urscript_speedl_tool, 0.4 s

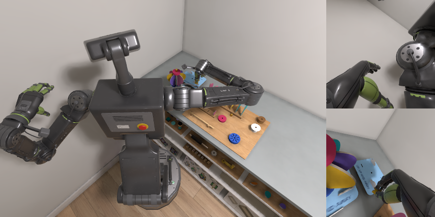R 204 779 851, 1 100 1, 22 -1 98, 0, tips 15 40 125, 24 55 125, 6 55 125, -10 41 63, -21 39 57. L -503 506 452, -14 71 69, -18 66 -73, 96, tips 15 12 123, 21 -106 124, 4 -106 125, -13 -107 122, -28 -104 102. Base. Camera 879, -3 79 62, 100 4 0

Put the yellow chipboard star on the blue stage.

speedl(in_tool([-0.033, 0.146, -0.001, 0.01, -0.02, 0.68]), a=5) # right
rq_move(255) # right
set_thumb([0.000, 0.000, 0.000]) # right
set_index([0.000, 0.000, 0.000]) # right
set_middle([0.000, 0.000, 0.000]) # right
set_ring([0.000, 0.000, 0.000]) # right
set_little([0.000, 0.000, 0.000]) # right
speedl(in_tool([-0.001, 0.001, 0.000, 0.00, 0.00, 0.00]), a=5) # left
rq_move(0) # left
set_thumb([0.000, 0.000, 0.000]) # left
set_index([0.000, 0.000, 0.000]) # left
set_middle([0.000, 0.000, 0.000]) # left
set_ring([0.000, 0.000, 0.000]) # left
set_little([0.000, 0.000, 0.000]) # left
set_base([0.000, 0.000, 0.000])
